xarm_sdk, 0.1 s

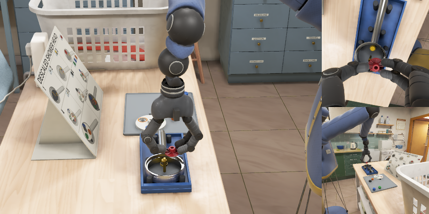R 534 140 93, 1 1 -100, -90 -44 -1, 27, tips 0 -26 159, 15 23 160, -15 23 160. Base. Camera 291 1280 881, 20 -85 -49, -97 -23 0
arm.set_servo_cartesian([533.6, 139.7, 93.0, -179.5, 0.2, -63.7])
arm.set_gripper_position(149)
arm.move_thumb(0.0, -26.4, 159.0)
arm.move_index(15.2, 22.7, 160.1)
arm.move_middle(-15.2, 22.8, 160.5)
base.move(0.0, 0.0, 0.0)

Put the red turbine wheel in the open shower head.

arm.set_servo_cartesian([549.3, 143.0, 85.2, -179.9, -0.1, -63.7])
arm.set_gripper_position(67)
arm.move_thumb(0.0, -21.5, 156.9)
arm.move_index(15.2, 19.4, 158.7)
arm.move_middle(-15.2, 18.6, 158.7)
